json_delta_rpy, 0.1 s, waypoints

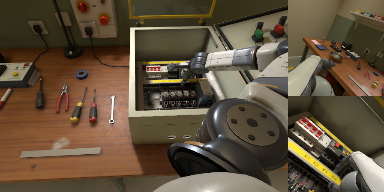R 309 -566 823, -2 -2 -100, 72 -69 0, 18, tips 17 31 123, 18 65 125, 3 64 125, -13 63 121, -28 63 110. L 275 336 936, 39 -82 -42, -92 -36 -14, 96, tips 15 12 123, 21 -106 124, 4 -106 125, -13 -107 122, -28 -104 102. Camera 91 -55 1371, 42 -45 -79, -74 -68 0

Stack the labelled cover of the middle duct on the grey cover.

{"right": {"position": {"x": -0.2, "y": -0.6, "z": -1.3}, "rotation": {"roll": 0.0, "pitch": -0.1, "yaw": -0.8}, "grip": 0.04, "thumb": {"thumb_x": 4.6, "thumb_y": 41.9, "thumb_z": -23.4}, "index": {"index_x": 1.2, "index_y": -23.8, "index_z": -9.4}, "middle": {"middle_x": 1.1, "middle_y": -12.9, "middle_z": -5.3}, "ring": {"ring_x": 1.1, "ring_y": -6.1, "ring_z": -1.7}, "little": {"little_x": 0.1, "little_y": 0.6, "little_z": 0.0}}, "left": {"position": {"x": 0.8, "y": -0.5, "z": 0.3}}}
